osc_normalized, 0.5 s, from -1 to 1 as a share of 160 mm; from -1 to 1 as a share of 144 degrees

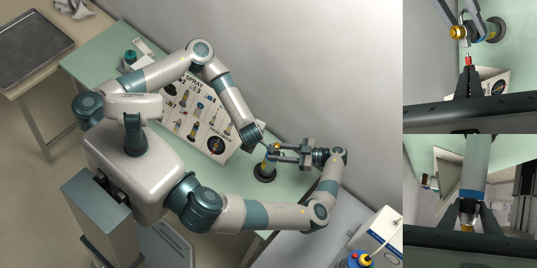R 583 -211 196, -43 84 -34, -89 -45 0, 46. L 564 -133 233, 49 11 -87, -85 -18 -50, 3. Base. Camera -309 -488 1761, 41 30 -86, 67 -74 7

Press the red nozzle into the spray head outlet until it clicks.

[0.000, 0.000, 0.000, 0.000, 0.000, 0.000, 0.48, 0.019, -0.060, -0.010, -0.004, 0.000, 0.004, 1.00, 0.000, 0.000, 0.000]
